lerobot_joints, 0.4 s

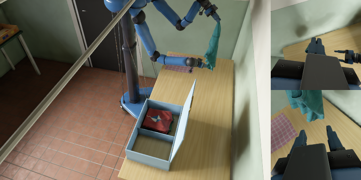R joints 8 17 85 52 -80 -69, 626 -119 289, 40 72 -56, 88 -48 2, 54. L joints -18 48 109 0 -107 -12, 675 27 640, 73 -23 -64, -42 -89 -16, 2. Torso joints 836. Base. Camera 651 -1688 1469, -29 65 -70, 94 35 -7
{"right_j1.pos": 8.1, "right_j2.pos": 17.0, "right_j3.pos": 85.1, "right_j4.pos": 51.7, "right_j5.pos": -79.9, "right_j6.pos": -69.0, "right_grip.pos": 58, "left_j1.pos": -17.5, "left_j2.pos": 48.2, "left_j3.pos": 108.9, "left_j4.pos": 0.2, "left_j5.pos": -107.1, "left_j6.pos": -11.8, "left_grip.pos": 3, "t1.pos": 836.1, "forward.pos": 0.0, "left.pos": 0.0, "turn_left.pos": 0.0}

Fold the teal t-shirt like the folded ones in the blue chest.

{"right_j1.pos": 2.1, "right_j2.pos": 13.6, "right_j3.pos": 82.3, "right_j4.pos": 56.0, "right_j5.pos": -60.4, "right_j6.pos": -67.2, "right_grip.pos": 55, "left_j1.pos": -17.5, "left_j2.pos": 48.2, "left_j3.pos": 109.0, "left_j4.pos": 0.2, "left_j5.pos": -107.1, "left_j6.pos": -11.8, "left_grip.pos": 0, "t1.pos": 836.1, "forward.pos": 0.0, "left.pos": 0.1, "turn_left.pos": 0.0}
